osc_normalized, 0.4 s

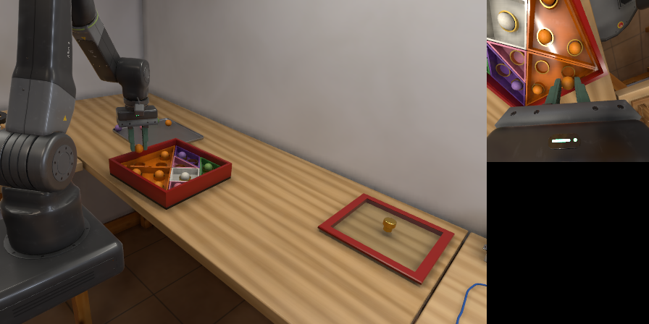R 391 177 85, 1 0 -100, -94 35 -1, 26. Base. Camera -121 -704 538, 67 59 -44, 69 -72 9

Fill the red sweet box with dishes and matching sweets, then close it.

[-0.007, -0.002, -0.152, 0.002, 0.015, 0.000, 0.57, 0.000, 0.000, 0.000]
